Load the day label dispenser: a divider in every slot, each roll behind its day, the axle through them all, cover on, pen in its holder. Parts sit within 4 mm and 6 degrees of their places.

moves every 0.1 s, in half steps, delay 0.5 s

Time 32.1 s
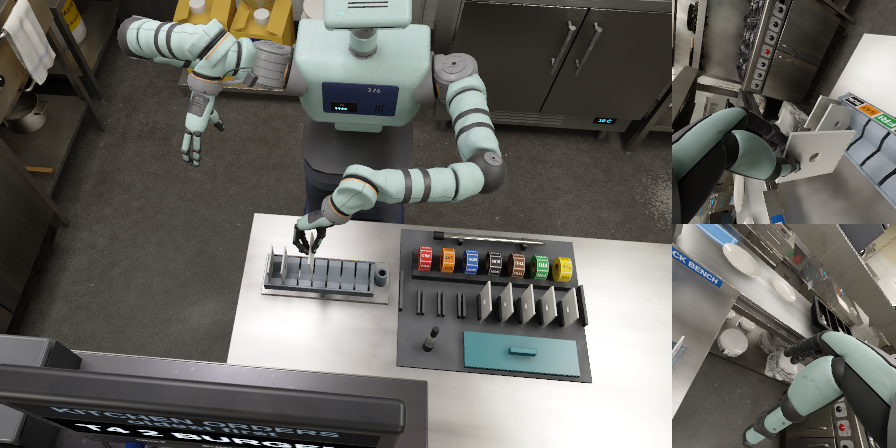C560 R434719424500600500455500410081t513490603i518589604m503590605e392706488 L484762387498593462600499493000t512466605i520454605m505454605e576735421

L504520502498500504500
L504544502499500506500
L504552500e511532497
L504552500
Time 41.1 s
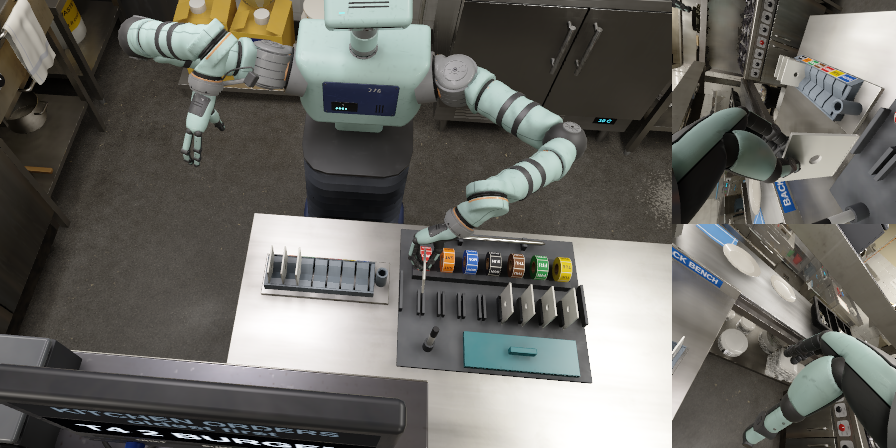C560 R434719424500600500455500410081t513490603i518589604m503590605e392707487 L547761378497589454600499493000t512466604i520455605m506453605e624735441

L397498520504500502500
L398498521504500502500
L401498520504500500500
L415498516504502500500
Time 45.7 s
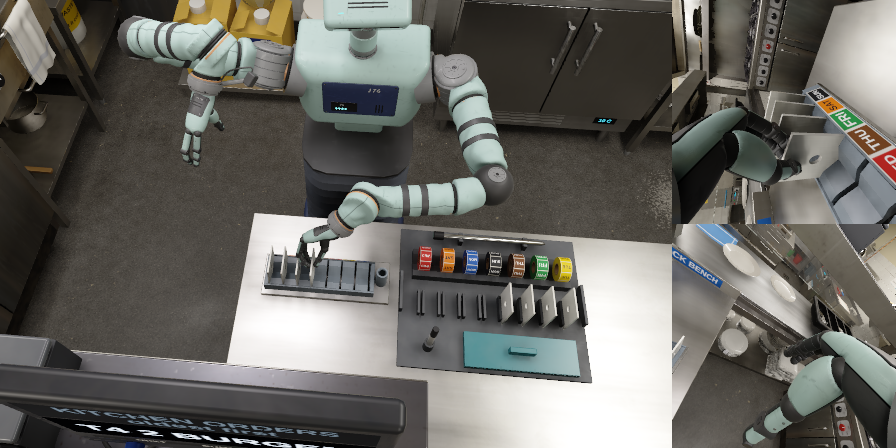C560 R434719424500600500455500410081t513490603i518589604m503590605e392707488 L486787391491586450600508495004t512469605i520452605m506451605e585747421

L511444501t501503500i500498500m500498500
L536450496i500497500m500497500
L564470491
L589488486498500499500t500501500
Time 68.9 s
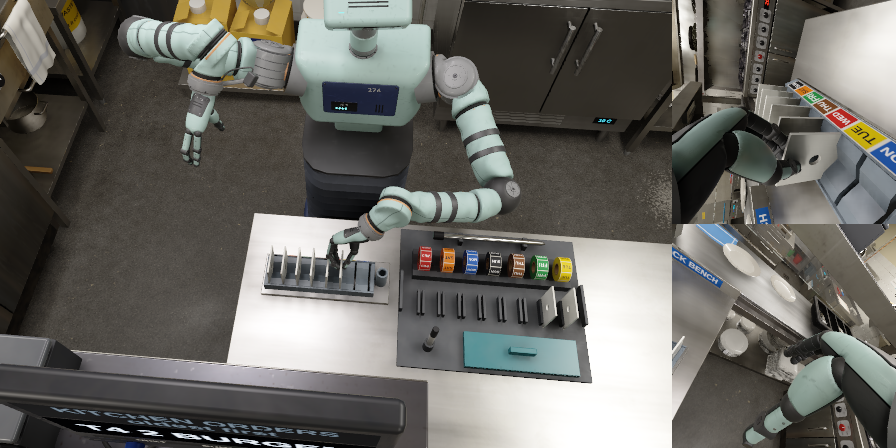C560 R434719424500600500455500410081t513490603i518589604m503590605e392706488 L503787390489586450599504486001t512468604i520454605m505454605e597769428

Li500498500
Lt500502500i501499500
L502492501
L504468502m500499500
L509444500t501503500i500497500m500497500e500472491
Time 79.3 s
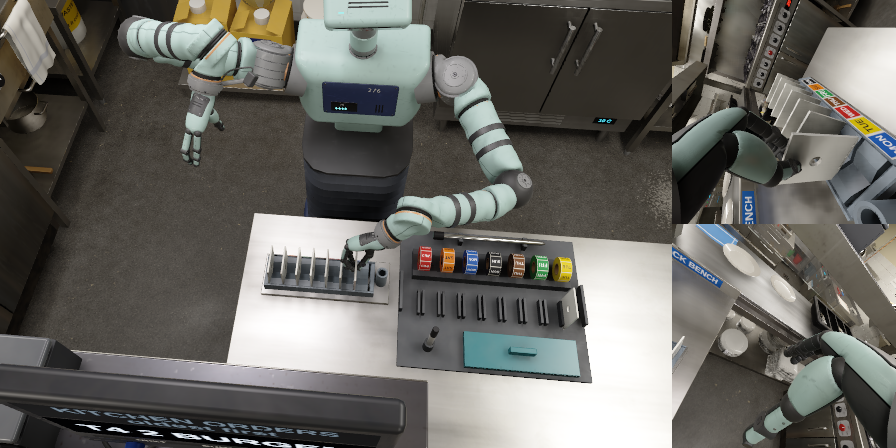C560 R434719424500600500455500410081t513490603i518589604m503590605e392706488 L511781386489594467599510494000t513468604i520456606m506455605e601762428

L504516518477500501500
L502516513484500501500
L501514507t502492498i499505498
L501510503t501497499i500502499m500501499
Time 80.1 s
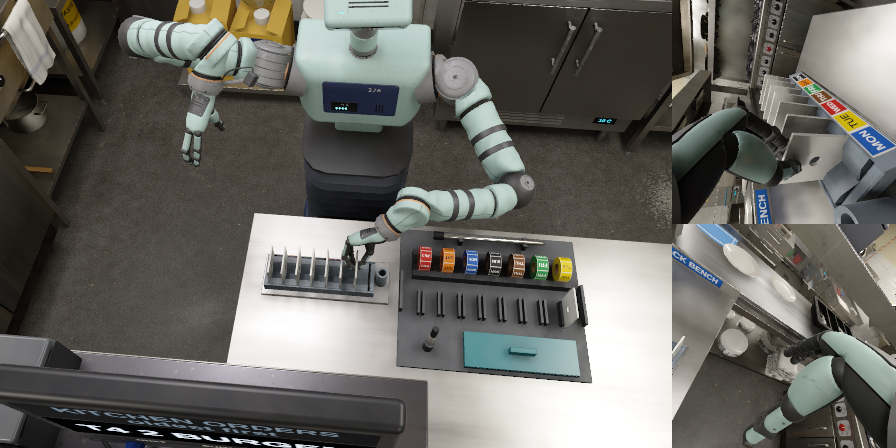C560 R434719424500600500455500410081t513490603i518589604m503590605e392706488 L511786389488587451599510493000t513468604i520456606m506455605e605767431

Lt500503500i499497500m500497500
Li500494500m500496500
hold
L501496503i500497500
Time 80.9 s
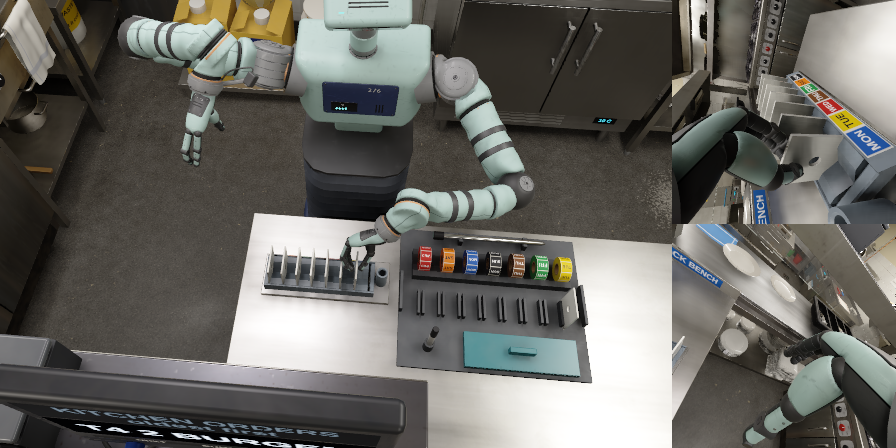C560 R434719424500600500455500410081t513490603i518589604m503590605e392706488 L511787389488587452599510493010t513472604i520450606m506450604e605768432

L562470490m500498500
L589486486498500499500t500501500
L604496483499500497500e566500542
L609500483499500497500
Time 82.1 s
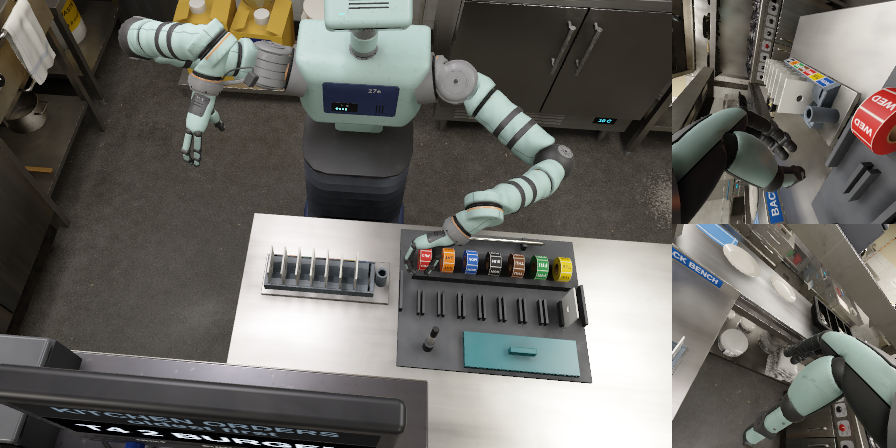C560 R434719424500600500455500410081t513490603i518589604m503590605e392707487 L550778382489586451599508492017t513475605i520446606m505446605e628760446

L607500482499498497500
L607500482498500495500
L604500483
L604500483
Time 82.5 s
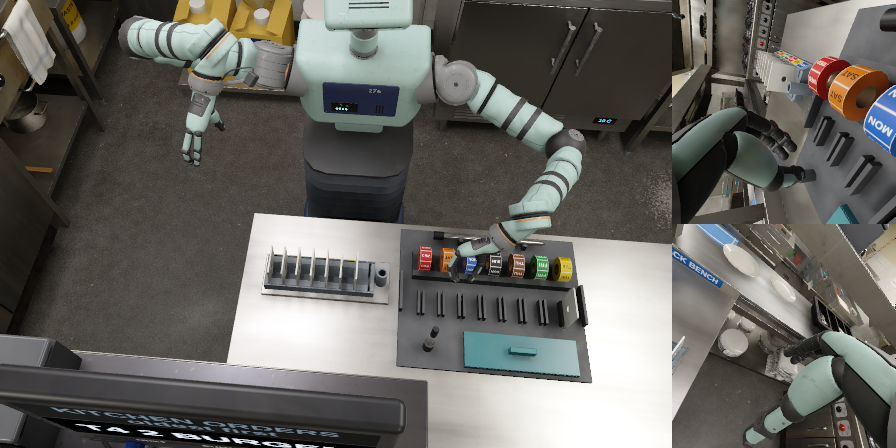C560 R434719424500600500455500410081t513490603i518589604m503590605e392707487 L571778379491586450599505492017t513475605i520446606m505446605e636758456

L605500481499498497500
L605500481498498495500
L602500482
L589500486500498496500
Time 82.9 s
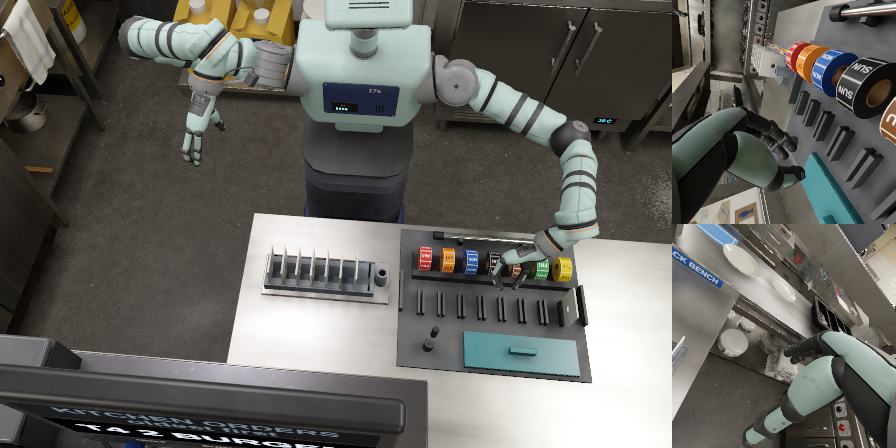C560 R434719424500600500455500410081t513490603i518589604m503590605e392707487 L598779374493586449600504491017t513476605i520446606m505446605e639757461

L569498489500498496500
L538498493
hold
hold
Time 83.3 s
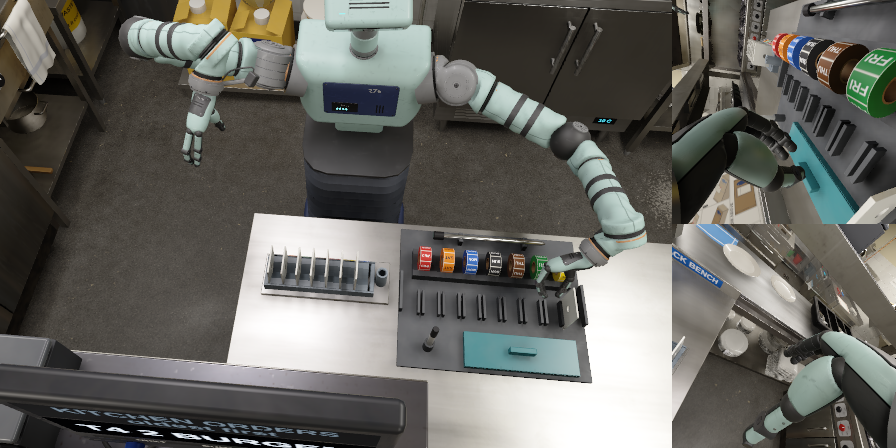C560 R434719424500600500455500410081t513490603i518589604m503590605e392707487 L619779371494585448600503492017t513476605i520446606m505446605e638756459

hold
hold
hold
L496496503
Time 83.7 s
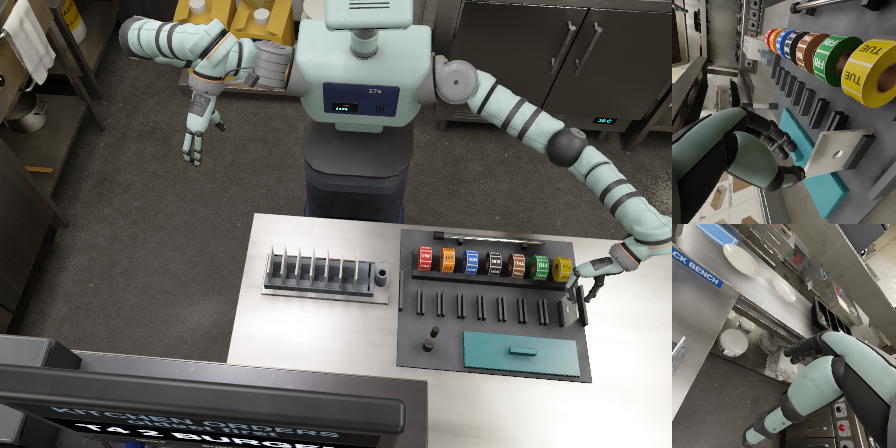C560 R434719424500600500455500410081t513490603i518589604m503590605e392707487 L635780368495585448600501492017t513476605i520446606m505446605e634753452

L494496503
hold
hold
hold
L501514503
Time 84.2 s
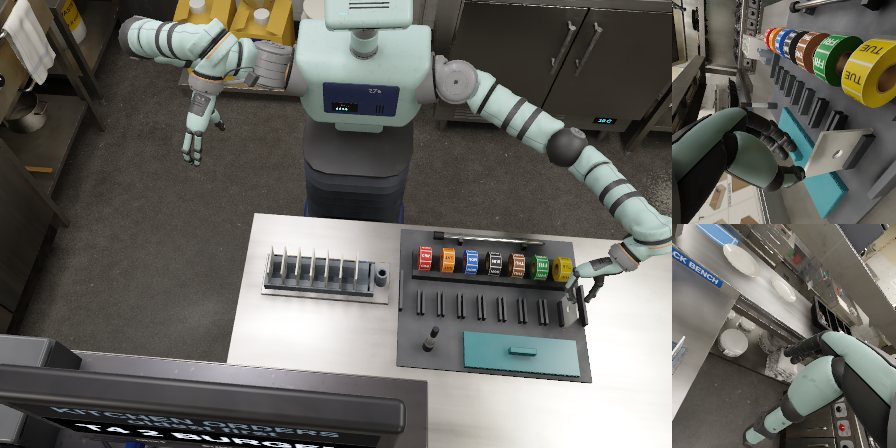C560 R434719424500600500455500410081t513490603i518589604m503590605e392707487 L635780368496585448600500492017t513476605i520446606m505446605e634753452

L504532502t500497500i500504500m500503500
L502536501t500494500i500506500m500506500
L499534502i500506500
L498518504498500499500t500495500i500506500m500506500
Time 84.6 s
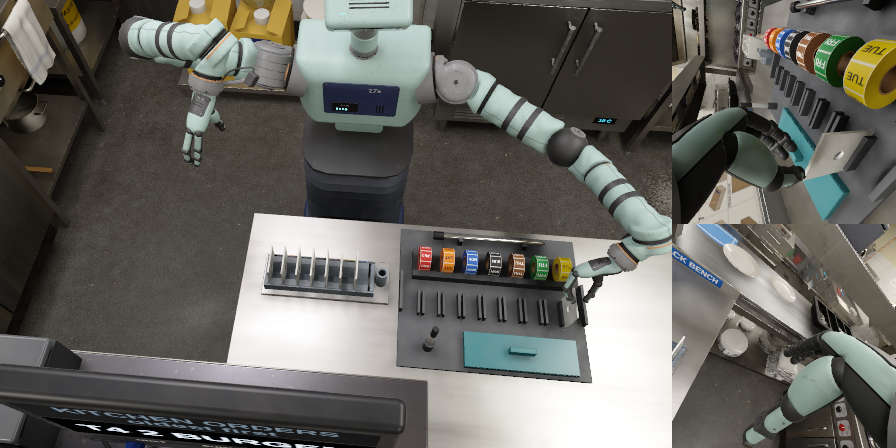C560 R434719424500600500455500410081t513490603i518589604m503590605e392707487 L634780368496585448600500492017t513476605i520446606m505446605e635753453

Lt500495500i500506500m500506500
L498496504t500495500i500506500m500506500
Lt500498499i500503499m500501499
L499492502t501493497i499504498m500502498
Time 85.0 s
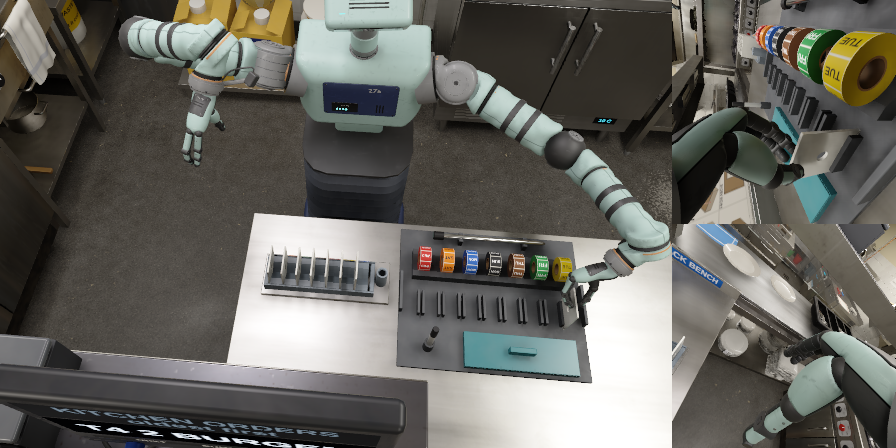C560 R434719424500600500455500410081t513490603i518589604m503590605e392707487 L635787368496586448600500492009t513472605i520450606m505450606e634756453

L499470502t501488495i499504498m500503497
L499444502t501485494i499505497m499505497
L500420504t501486495m499504498
L497404505
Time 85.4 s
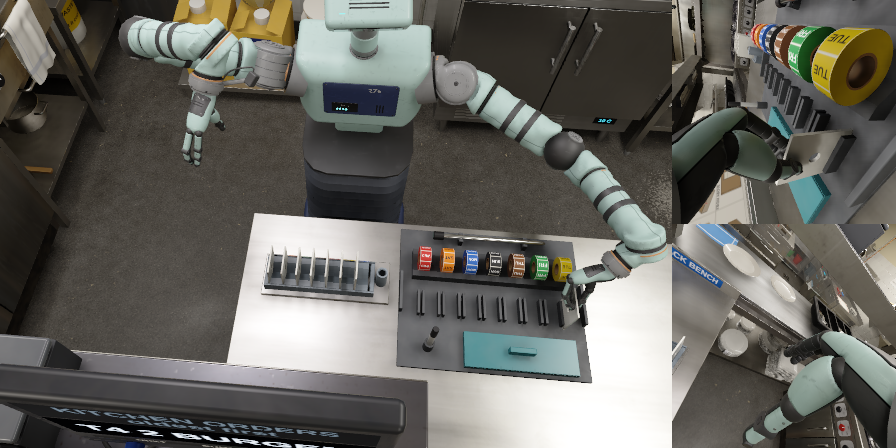C560 R434719424500600500455500410081t513490603i518589604m503590605e392707487 L635788368496585448600500492001t513469605i520455606m505455606e634758453

L488404505t502487496i499503498
L474416507502500501500e496458495
L442446510
L415474516503500499500
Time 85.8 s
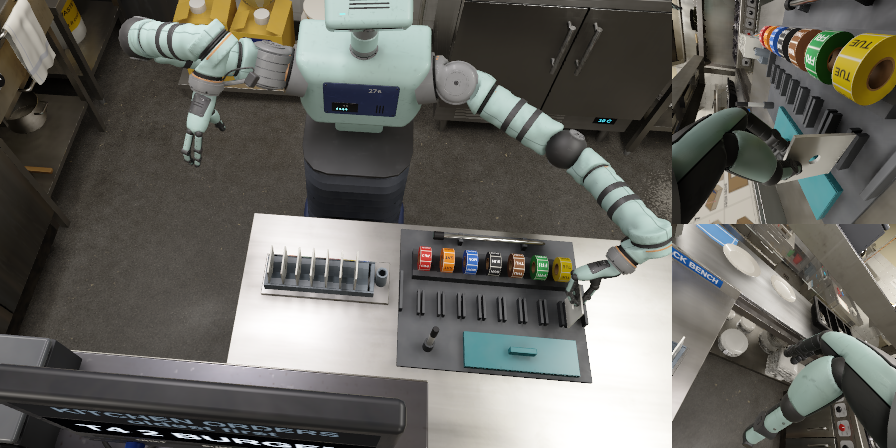C560 R434719424500600500455500410081t513490603i518589604m503590605e392707487 L635780368496585448600500492000t512469604i520458606m505456605e634755453

L399492519504500500500
L392498520504500500500
L392500520504500502500
L392498520504502502500
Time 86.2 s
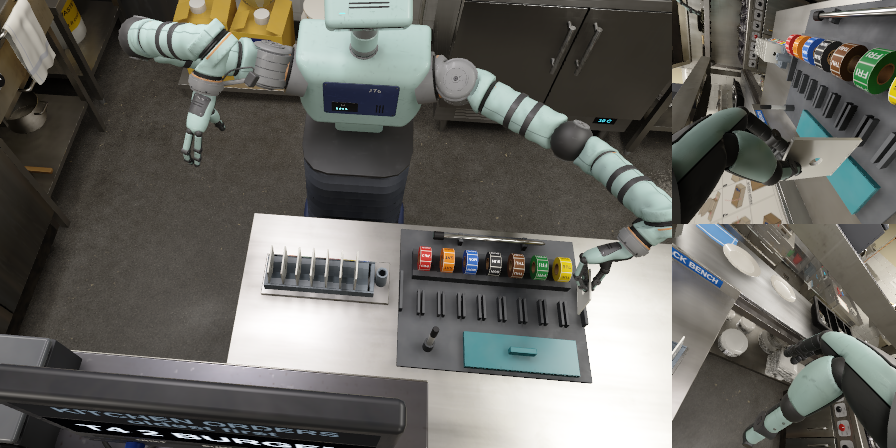C560 R434719424500600500455500410081t513490603i518589604m503590605e392707487 L631762368496586448600500493000t512469605i520458605m505455605e634745451

L392500520506502501500
L390500519
L390498519504500502500t503487495i499503498
L392498520504500502500
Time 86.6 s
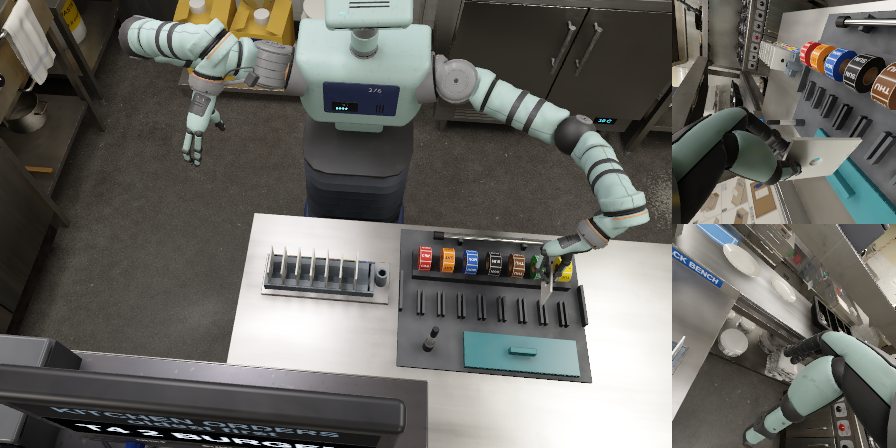C560 R434719424500600500455500410081t513490603i518589604m503590605e392707487 L612760371497587451600499493000t512469605i520458605m505455605e637747456

L392500520504502502500
L390498519504502500500
L392498520504500500500
L392498520504500502500
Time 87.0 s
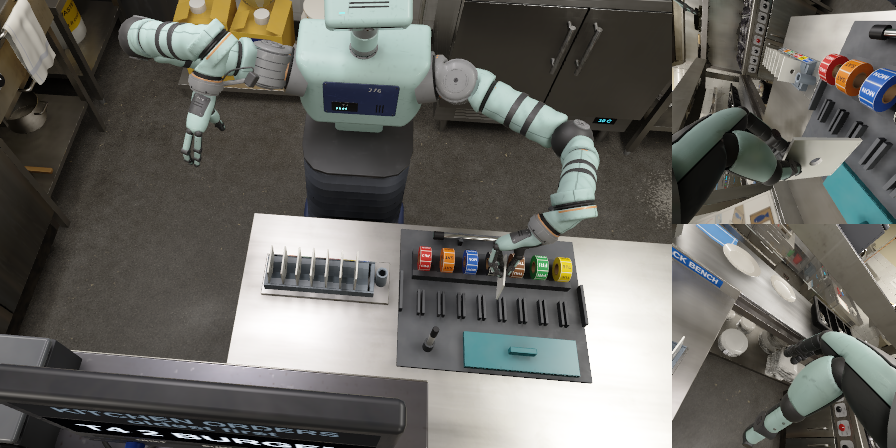C560 R434719424500600500455500410081t513490603i518589604m503590605e392707487 L585761375497589454600499493000t512469605i520458605m505455605e636748454

L392498520504500502500
L394498521504500500500
L394498521504502500500
L398498518504502502500
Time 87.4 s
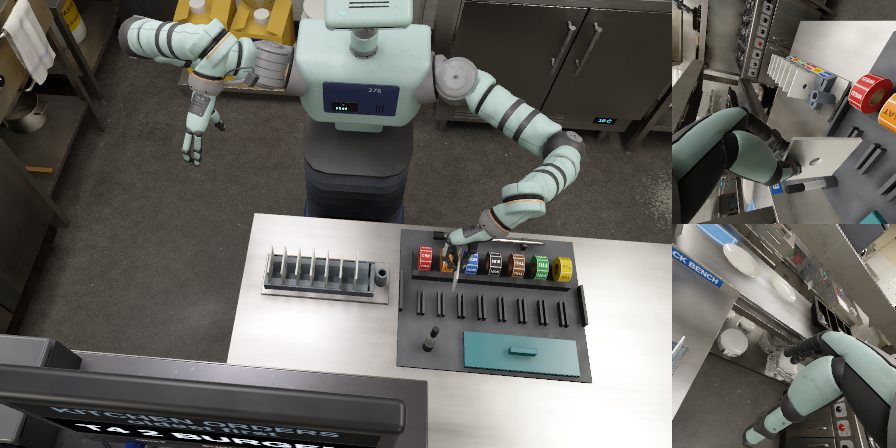C560 R434719424500600500455500410081t513490603i518589604m503590605e392707487 L562761379498590457600499493000t512469604i520458605m505455605e629748446

L412498517504500502500
L431498515
L463498510
L491496504
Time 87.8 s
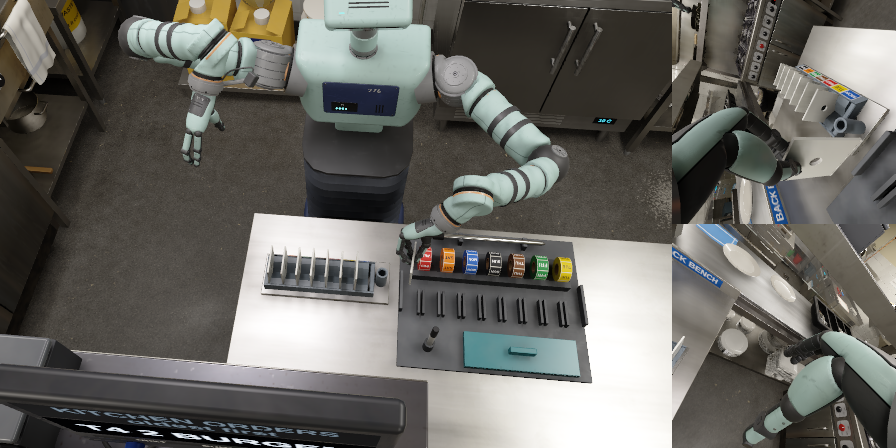C560 R434719424500600500455500410081t513490603i518589604m503590605e392707488 L538762383498592461600499493000t512469604i520458605m505455605e618748436

hold
hold
Lt504487495i499503498m500505497
hold
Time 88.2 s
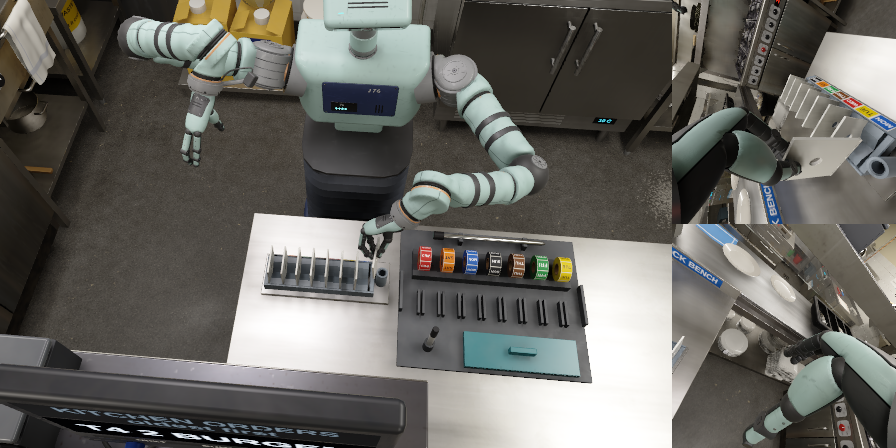C560 R434719424500600500455500410081t513490603i518589604m503590605e392707488 L520762385498593463600500493000t512469604i520458605m505455605e605746428

L504498502
hold
L504496502
hold
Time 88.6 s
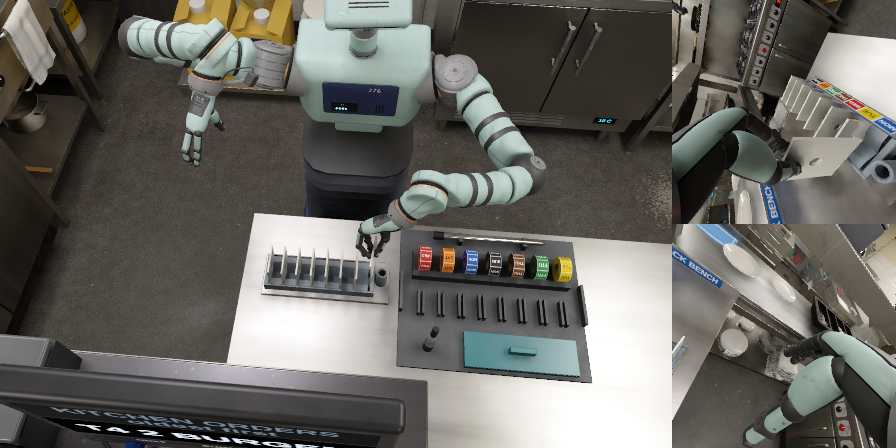C560 R434719424500600500455500410081t513490603i518589604m503590605e392707488 L519762385497593463600500493000t512469604i520458605m505455605e604746427

hold
hold
L501516503503492504500
L499536502505484507500
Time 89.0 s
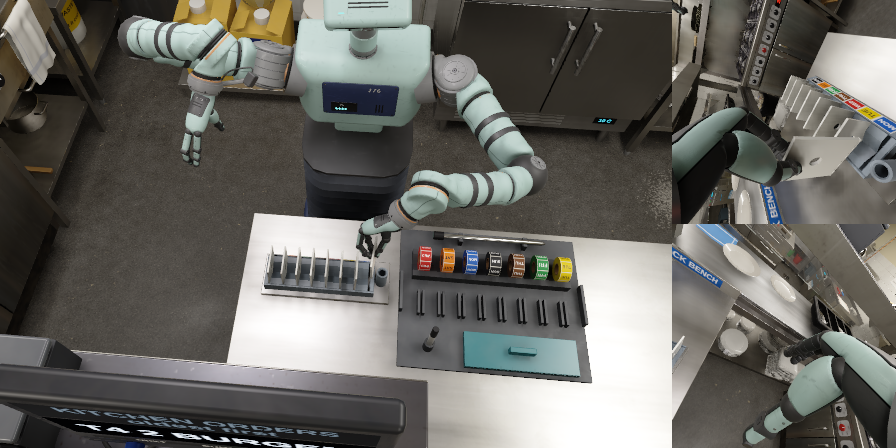C560 R434719424500600500455500410081t513490603i518589604m503590605e392707488 L520762385497593463600500493000t512469604i520458605m505456604e605747427

L499548502505484507500
L499552502504486505500
L501550503
L501544503
L501534503
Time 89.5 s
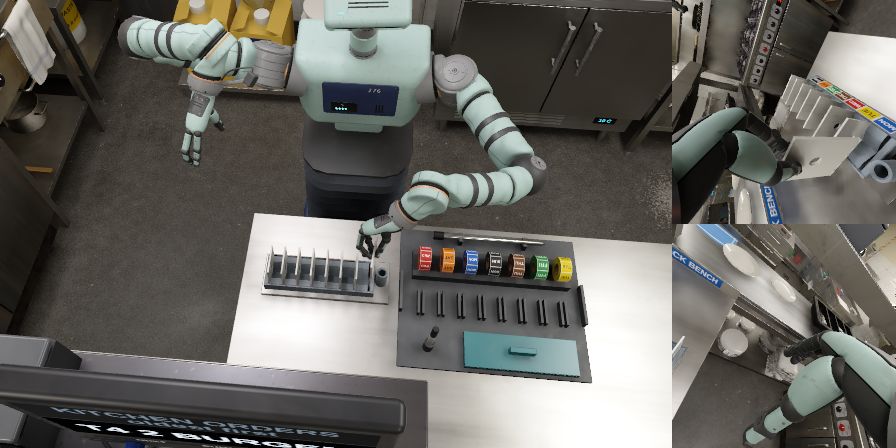C560 R434719424500600500455500410081t513490603i518589604m503590605e392707488 L520764385497593463600501495000t513469604i520458605m505456604e605748428

L501524503
hold
L501500503
hold
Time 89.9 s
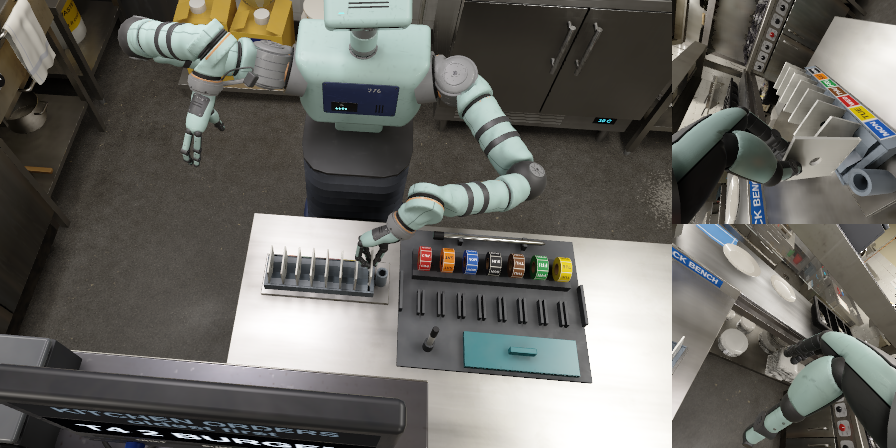C560 R434719424500600500455500410081t513490603i518589604m503590605e392707488 L519775385497594466600505505000t513469604i520458605m505456604e607755429

hold
L502504508493500501500
L504510514483500502500
L504514518478500502500
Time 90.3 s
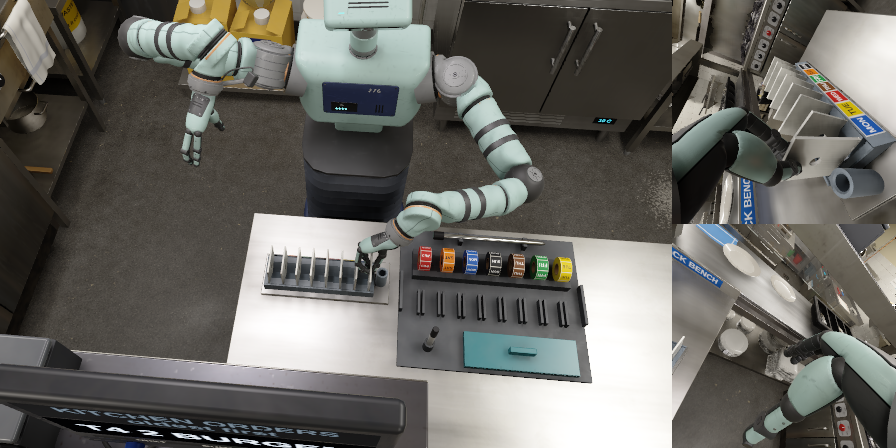C560 R434719424500600500455500410081t513490603i518589604m503590605e392707488 L519781385497594466600505505000t513469604i520458605m505456604e607758430

L503516520478500502500
L502516513486500501500
L502516505t503489497i499503499m500503499
Lt501496499i500501500m500501500
L499500502t500501500i500499500m500499500
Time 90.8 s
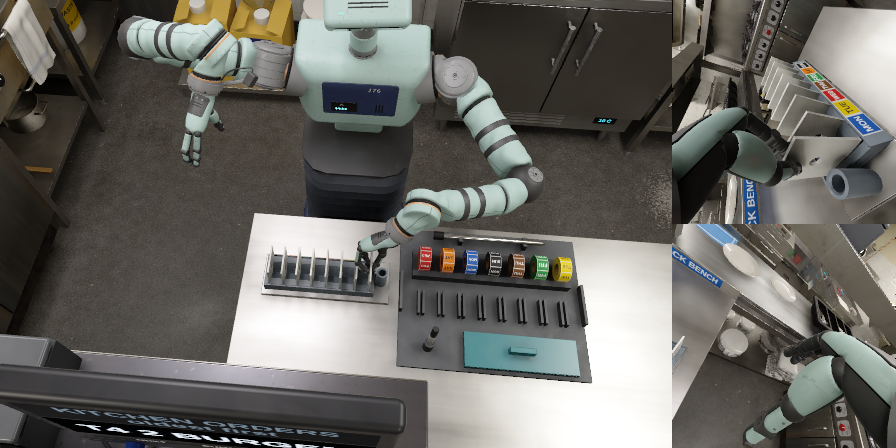C560 R434719424500600500455500410081t513490603i518589604m503590605e392707488 L519783386497592460600506505000t513469604i520458605m505456604e609761431

Lt500501500
Lt500502500i500498501m500498500
Lt501502500i500496501m500497500
Lt501504499i500491501m500495500
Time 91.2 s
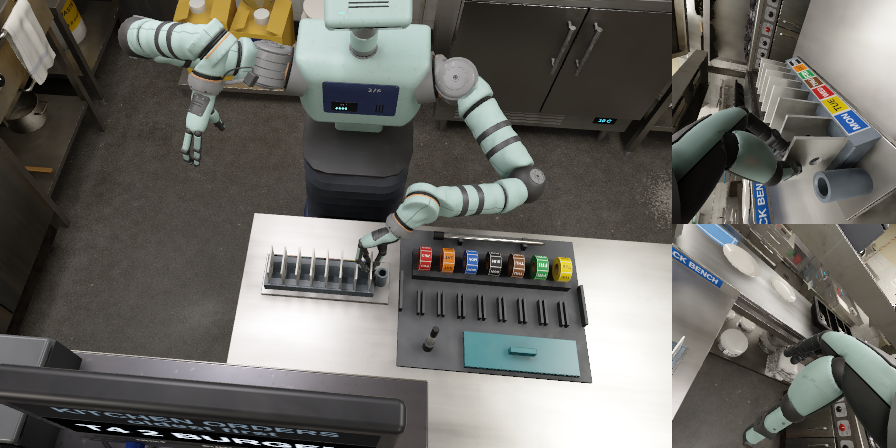C560 R434719424500600500455500410081t513490603i518589604m503590605e392707488 L520787388496587451600507504000t513469604i520458605m505456604e611765434

Li500487500
Lt500502500i500491500m500497501
Lt500499501
L501492503t500498500i501499499
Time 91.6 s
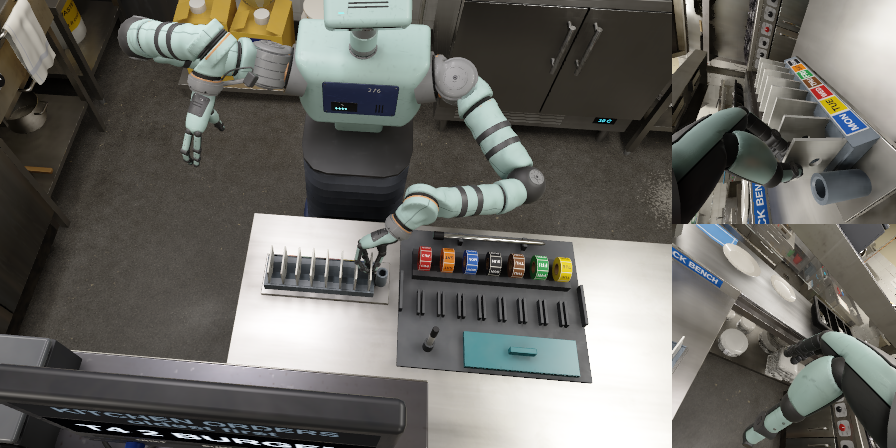C560 R434719424500600500455500410081t513490603i518589604m503590605e392707488 L519787388496587451600507504003t512472605i520458605m505454605e611765434

L504466502t500498500i501501499m500499500
L504442502499498502500t500501500i500499500m500497500
L510450503501492503500t500507500i500493500m500492500
L519470503505486503500t500513500i500487500m500487500
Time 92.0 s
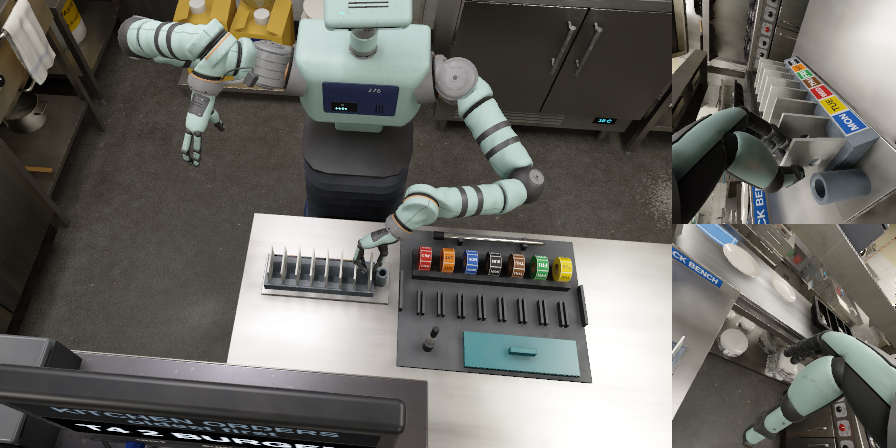C560 R434719424500600500455500410081t513490603i518589604m503590605e392707488 L519787388496587451600507504013t513475604i519449606m505450605e611765434

L529486504507478504500t500517500i500483500m500484500
L539494507508472506500t500518500i500482500m500482500
L544498507511468508500t500516500i500484500m500484500
L546498506511466508500
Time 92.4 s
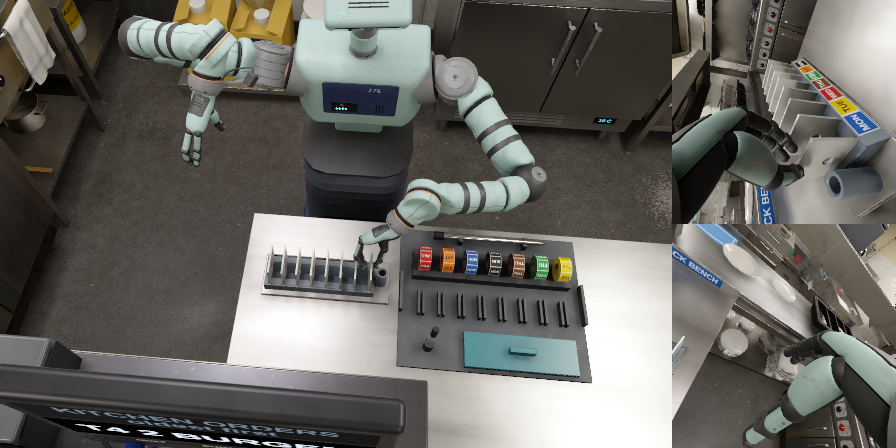C560 R434719424500600500455500410081t513490603i518589604m503590605e392707488 L520782388496587451600507504012t513473604i520448605m505449605e611761433

L546500506511466508500
L546498506511466508500
L547498505512464507500
L546498506512464507500
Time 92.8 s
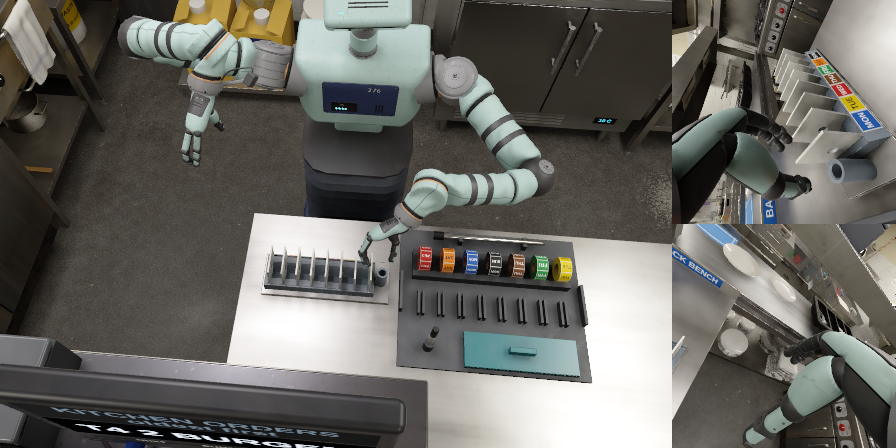C560 R434719424500600500455500410081t513490603i518589604m503590605e392707488 L526777389500589455597510521048t513490605i520430606m506430606e616758435

L546498506511466508500
L546498506510466507500
L546498506512466507500
L548498507512466507500
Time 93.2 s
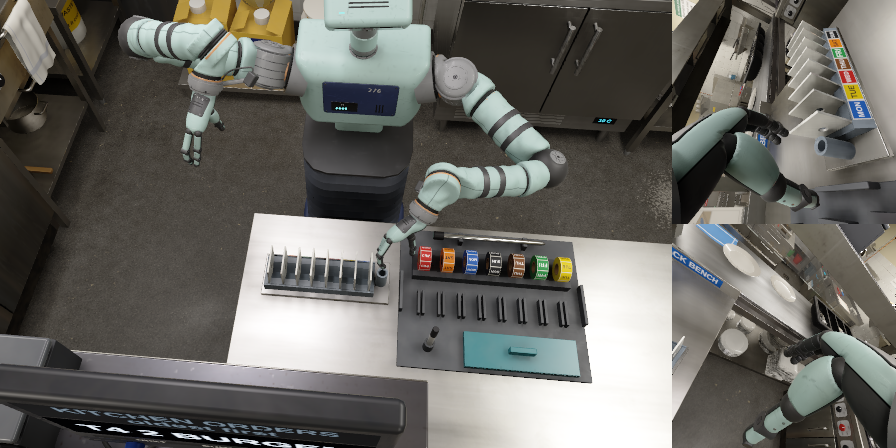C560 R434719424500600500455500410081t513490603i518589604m503590605e392707488 L536778391505593464588514546068t512501605i520420606m506420606e622756440

L549498506511464508500
L546498506511464508500
L546498506510466507500
L546498506511466506500
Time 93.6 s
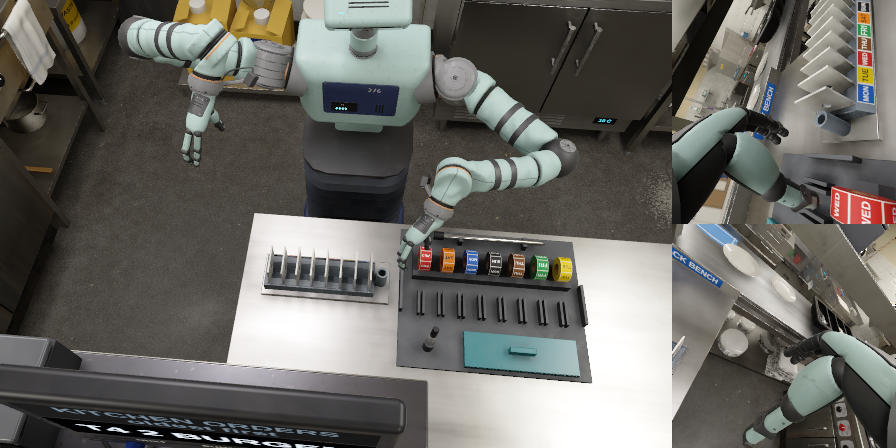C560 R434719424500600500455500410081t513490603i518589604m503590605e392707488 L546778392507596473571514569068t512501605i520420606m506420605e628752445

L546498506512466507500
L549500506511466508500
L554504506511466508500
L557508508511470506500
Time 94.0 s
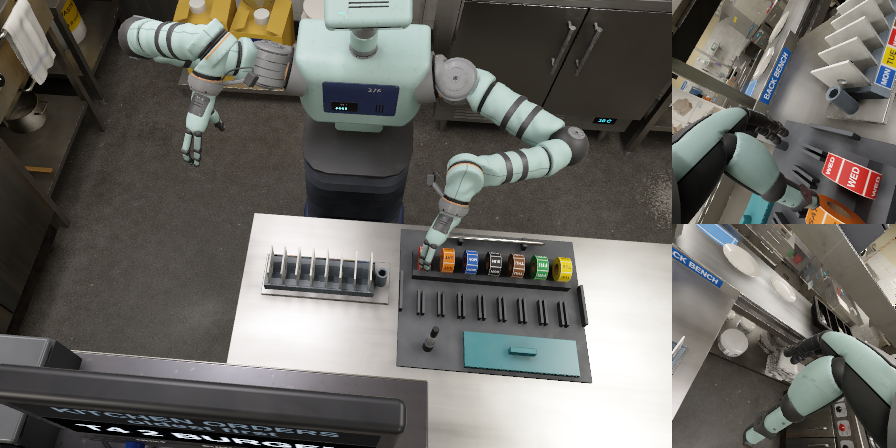C560 R434719424500600500455500410081t513490603i518589604m503590605e392707487 L557778393507599485549510587068t512501605i520420606m506420605e633748450

L559518509507480504500
L553526510504490502500
L535518507
hold
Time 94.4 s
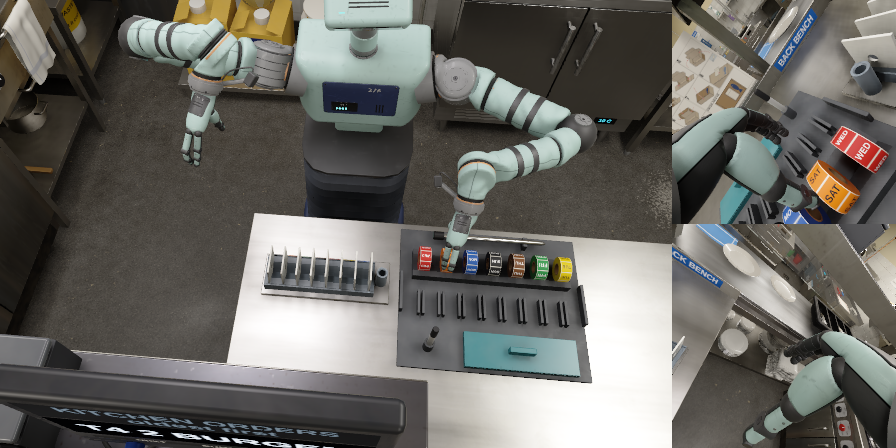C560 R434719424500600500455500410081t513490603i518589604m503590605e392707487 L567779395503600494524505597068t512501605i520420606m506420605e637744456

hold
hold
hold
hold
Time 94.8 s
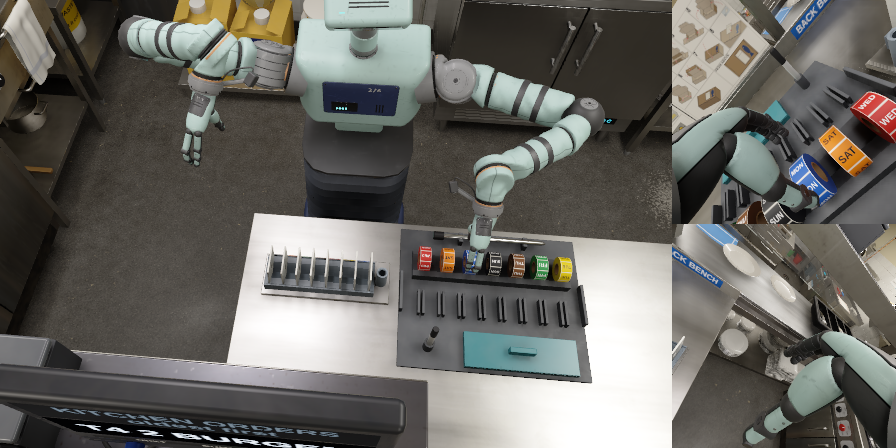C560 R434719424500600500455500410081t513490603i518589604m503590605e392707487 L578782396500600500509500600068t512501605i520420606m506420605e642740465

L498498504
hold
hold
L499496502
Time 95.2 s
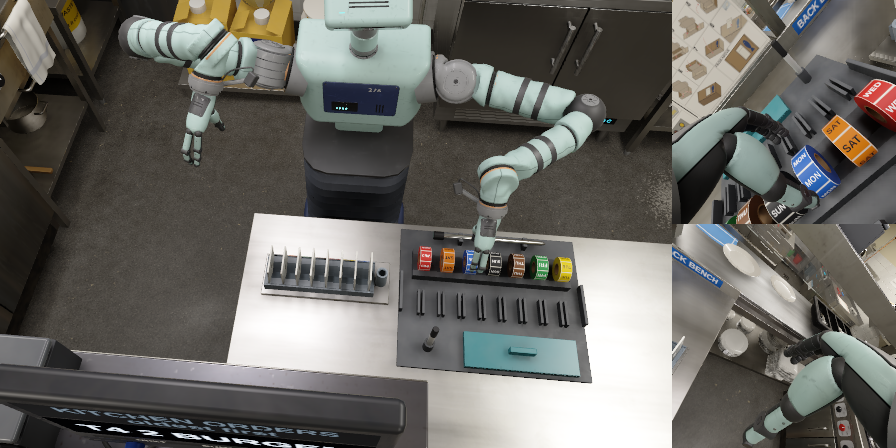C560 R434719424500600500455500410081t513490603i518589604m503590605e392707487 L581784397500600500508500600068t512501605i520420606m506420605e642740466

hold
L499500502
L501520503
L501540503t500498500i500502500m500502500
L501548503i500501500m500501500
L501544503t500491501i500503501m500504500
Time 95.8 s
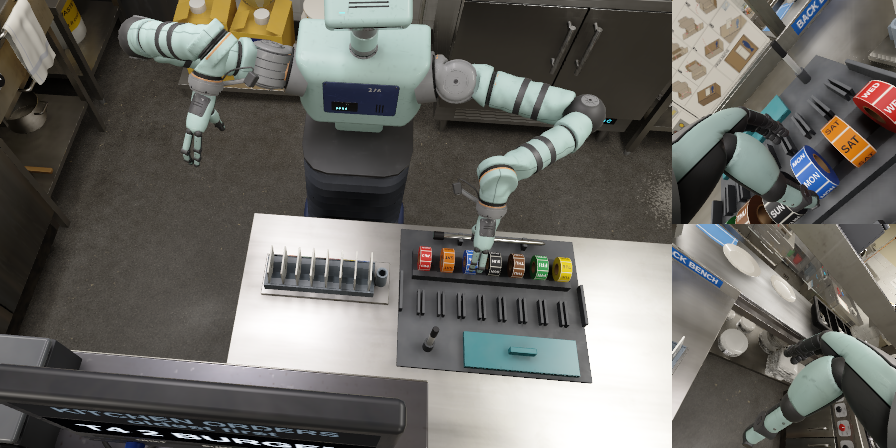C560 R434719424500600500455500410081t513490603i518589604m503590605e392707487 L581784397500600500508500600068t512501605i520420606m506420605e642740466

L501526503t500500499i500499500m500500499
L499506502t500494500i500503500m500504500
Lt501487500i499507500m500507500
Lt501484500i499509500m500509500
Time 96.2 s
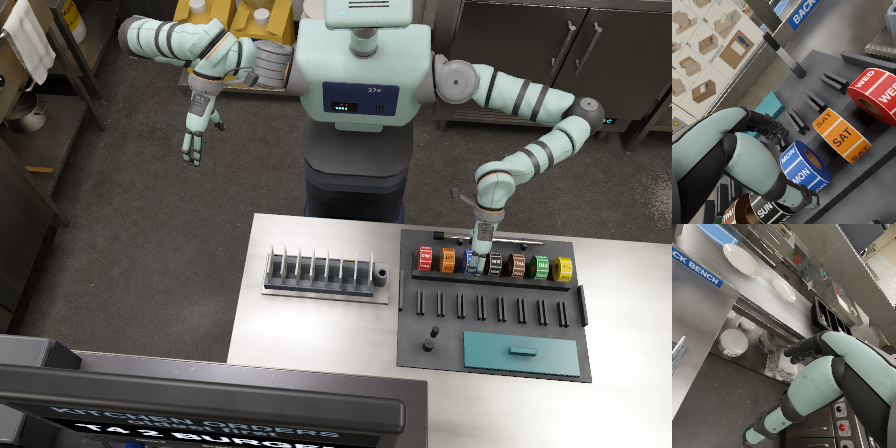C560 R434719424500600500455500410081t513490603i518589604m503590605e392707487 L581790397500600501508499600066t513500605i520421606m506421605e642742466

Lt501485499i500508500m500508499
Lt500484498i500508500m500509499
Lt500482497i500510499m500511498
Li499511499
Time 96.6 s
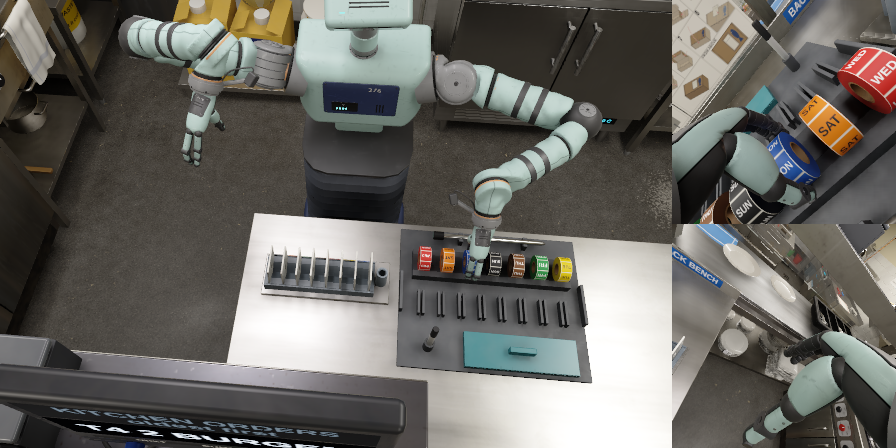C560 R434719424500600500455500410081t513490603i518589604m503590605e392707487 L581796397500600501508499600058t513495605i520423606m505424605e642745465

Lt501482497m499511498
hold
L501492503
L501468503
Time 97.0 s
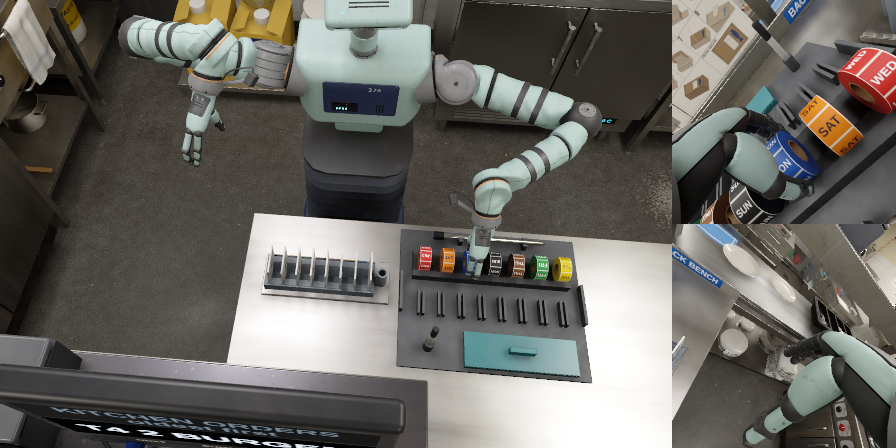C560 R434719424500600500455500410081t513490603i518589604m503590605e392707487 L581795397500600500508500600052t513491605i520426606m506426605e642745465

L499438502
L495414502
L487406500499500502500
L459426496500500504500
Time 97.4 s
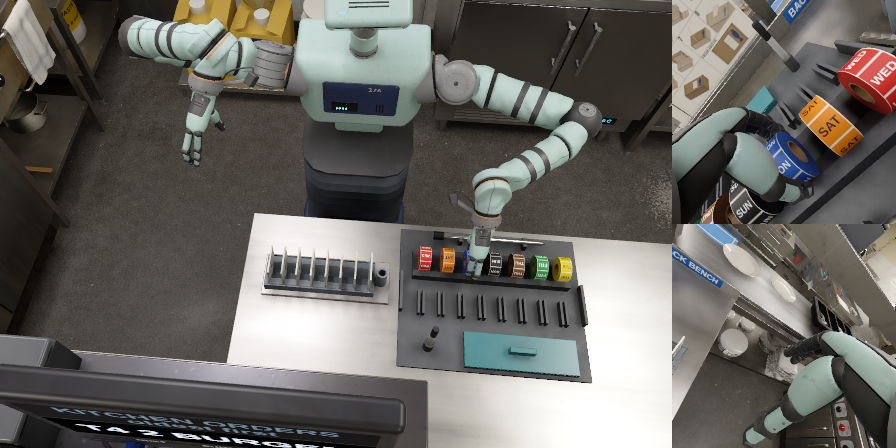C560 R434719424500600500455500410081t513490603i518589604m503590605e392707487 L581795397500600500508500600052t512492605i520428605m505427605e642745465

L431456493501500507500
L411480489502498510500
L399494490501498512500
L395498489501500512500
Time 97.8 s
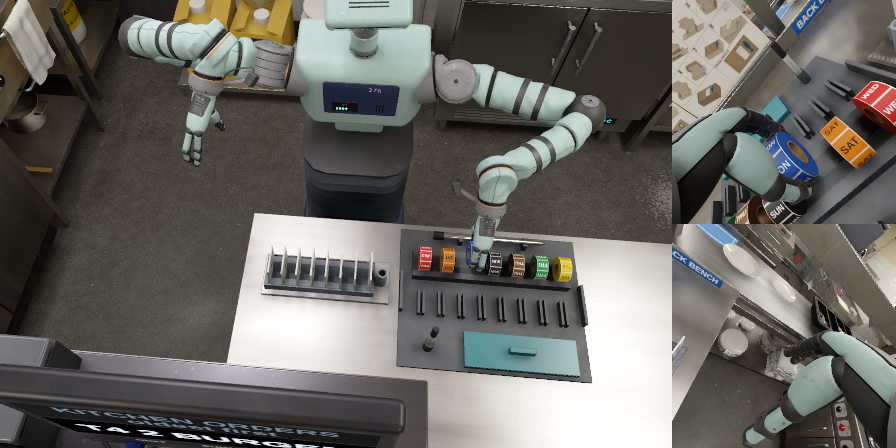C560 R434719424500600500455500410081t513490603i518589604m503590605e392707487 L580784397500600500508500600052t513492605i520428605m505427605e642740465

L396500490501500512500
L396500492501500512500
L398498491500500513500
L396500490500500513500
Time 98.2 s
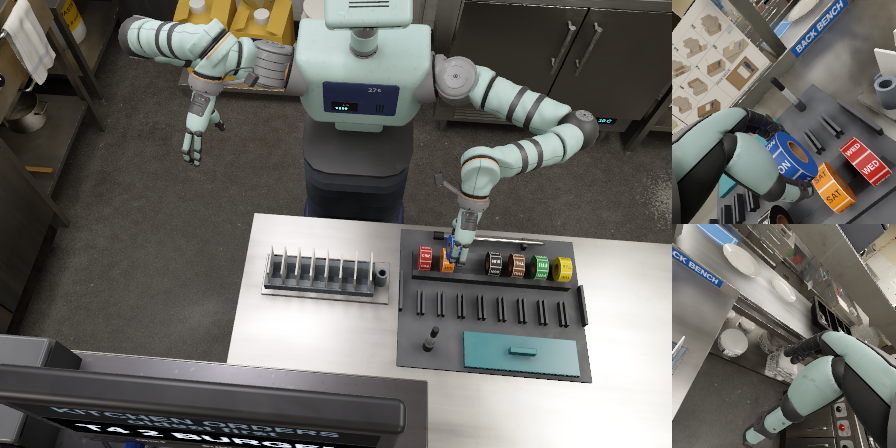C560 R434719424500600500455500410081t513490603i518589604m503590605e392707487 L564773394494600501507499600052t513492605i519428605m505427605e636740454

L399500490500500513500e421522453
L414500491499500511500e430522465
L435500495498500508500
L464498499
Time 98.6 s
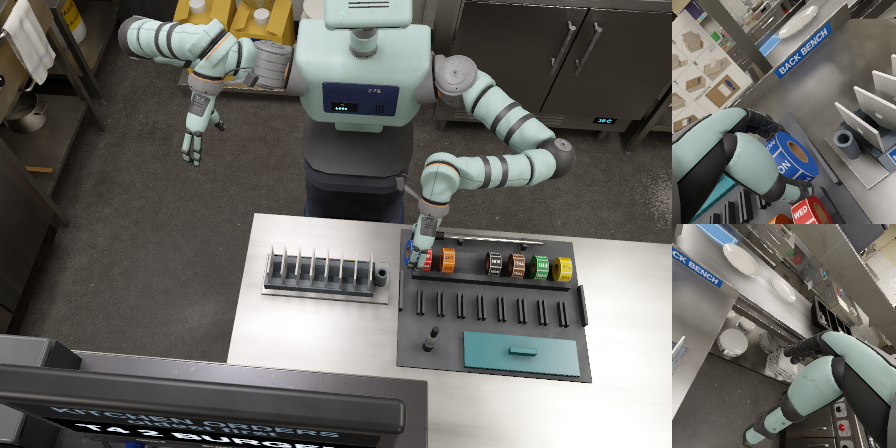C560 R434719424500600500455500410081t513490603i518589604m503590605e392707487 L540774391486599502507499600052t513492604i520428605m505427605e621744437

hold
hold
L504496502
hold
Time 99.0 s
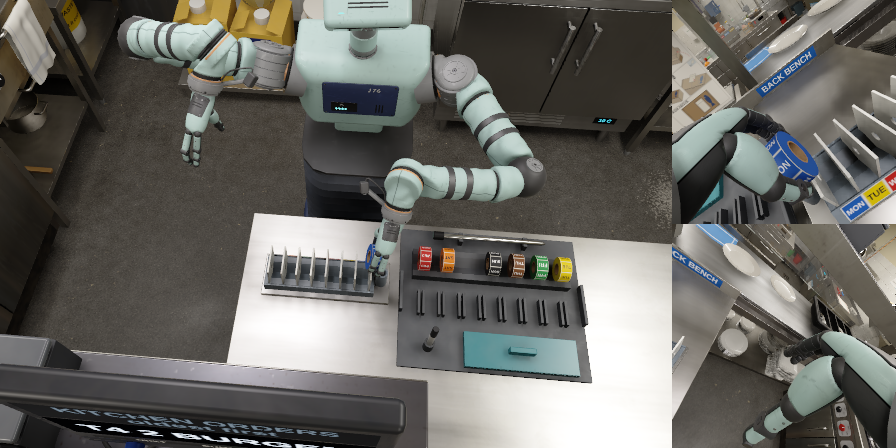C560 R434719424500600500455500410081t513490603i518589604m503590605e392706488 L519774389478598502507499600052t513492604i520428605m505427605e604748427

hold
hold
L504496502
hold
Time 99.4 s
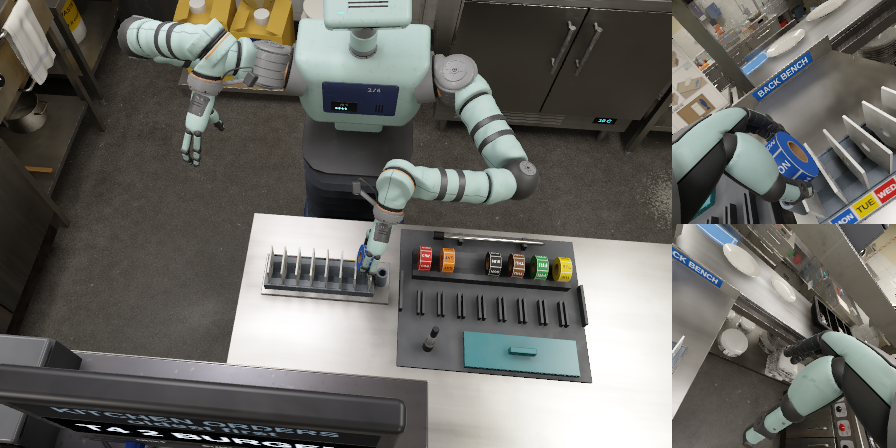C560 R434719424500600500455500410081t513490603i518589604m503590605e392706488 L516774388477597502507500600052t513492604i520428605m505427605e600748426

hold
hold
L501504503501502498500
L500510504499504497500
L500510504
